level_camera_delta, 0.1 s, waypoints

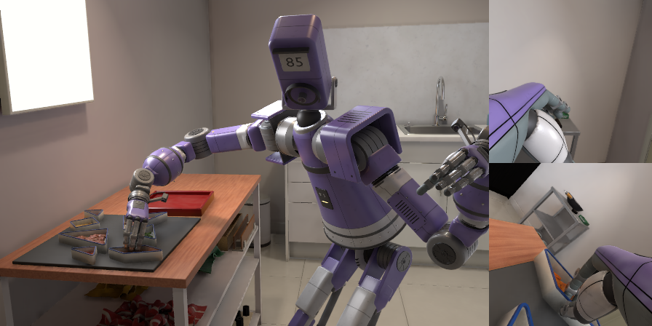R -330 510 1352, -17 93 -34, 24 -29 -93, 0, tips 15 40 125, 21 55 126, 4 55 125, -13 54 122. L 339 227 884, -83 54 -14, 11 41 91, 96, tips 15 12 123, 21 -106 124, 4 -106 125, -13 -107 122. Base. Camera 550, -1 20 98, 100 3 0

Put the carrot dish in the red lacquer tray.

R500500500499500501499t505535481i498479490m501490495r501495498 B500500500
